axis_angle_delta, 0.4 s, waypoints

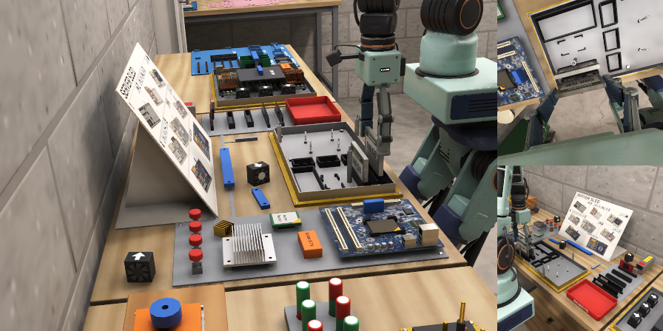R 302 289 92, 0 0 -100, 0 -100 0, 99. Base. Camera 638 1328 511, -7 -91 -40, -99 10 -6

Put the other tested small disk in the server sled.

position: 0.0 0.0 -0.6; rotation: -0.70 0.52 -0.49 0.6; gripper: 9.1
base: 0.0 0.0 0.0
